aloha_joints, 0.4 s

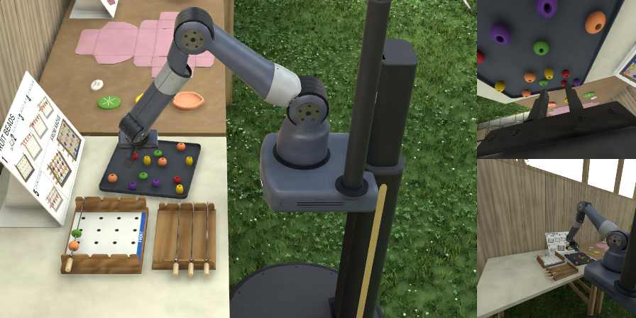R joints 0 60 85 -56 49 -49, 532 -142 85, 2 -63 -78, 100 2 0, 34. Torso joints 590. Base. Camera 316 1633 1376, -4 -80 -60, -100 3 2
[0.007, 1.049, 1.485, -0.971, 0.860, -0.848, 0.31, 0.590, 0.000, 0.000, 0.000]

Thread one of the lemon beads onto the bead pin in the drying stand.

[0.022, 1.114, 1.500, -1.125, 0.885, -0.710, 0.31, 0.590, 0.000, 0.000, 0.000]
